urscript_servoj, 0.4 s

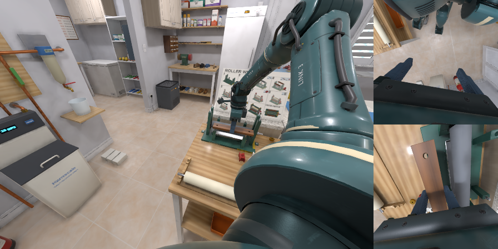R joints -30 141 -31 89 -17 46 -65, 359 -568 127, -2 0 -100, 50 -86 -1, 39. L joints 153 38 -101 113 -34 98 -106, 261 124 419, 0 0 -100, 0 100 0, 110. Torso joints 384. Base. Head -39 34. Camera 99 -55 510, 64 -51 -57, -62 -78 0
servoj([-0.5280, 2.4607, -0.5478, 1.5585, -0.3031, 0.8089, -1.1382]) # right
rq_move(164) # right
servoj([2.6762, 0.6635, -1.7650, 1.9684, -0.5856, 1.7150, -1.8495]) # left
rq_move(0) # left
set_torso([0.384])
set_base([0.000, 0.000, 0.0000])
set_head([-0.6741, 0.6015])

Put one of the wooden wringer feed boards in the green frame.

servoj([-0.5523, 2.4025, -0.4764, 1.5185, -0.3936, 0.8177, -1.0682]) # right
rq_move(183) # right
servoj([2.6757, 0.6641, -1.7655, 1.9699, -0.5861, 1.7144, -1.8492]) # left
